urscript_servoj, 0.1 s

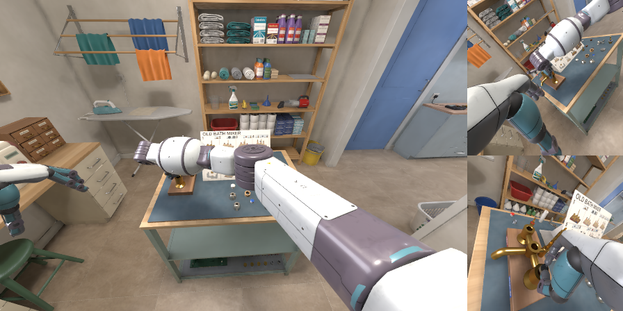R joints 84 -4 -91 58 43 -96 110, 793 165 117, 0 0 -100, 69 -73 0, 5, tips 25 40 134, 27 75 135, 9 56 79. L joints 76 98 -63 127 95 -55 0, 475 422 345, 0 0 -100, -87 50 0, 119, tips 21 14 152, 30 -130 154, 6 -130 154. Torso joints 560. Base. Camera 125 -16 706, 79 -15 -59, -18 -98 0
servoj([1.4698, -0.0725, -1.5800, 1.0171, 0.7449, -1.6713, 1.9262]) # right
rq_move(244) # right
set_thumb([0.025, 0.040, 0.134]) # right
set_index([0.027, 0.075, 0.135]) # right
set_middle([0.009, 0.056, 0.079]) # right
servoj([1.3252, 1.7096, -1.0970, 2.2225, 1.6588, -0.9526, 0.0061]) # left
rq_move(0) # left
set_thumb([0.021, 0.014, 0.152]) # left
set_index([0.030, -0.130, 0.154]) # left
set_middle([0.006, -0.130, 0.154]) # left
set_torso([0.560])
set_base([0.000, 0.000, 0.0000])

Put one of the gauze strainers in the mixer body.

servoj([1.4631, -0.0673, -1.5819, 1.0236, 0.7403, -1.6692, 1.9303]) # right
rq_move(255) # right
set_thumb([0.026, 0.047, 0.131]) # right
set_index([0.028, 0.070, 0.134]) # right
set_middle([0.009, 0.056, 0.078]) # right
servoj([1.3252, 1.7103, -1.0973, 2.2219, 1.6596, -0.9520, 0.0047]) # left
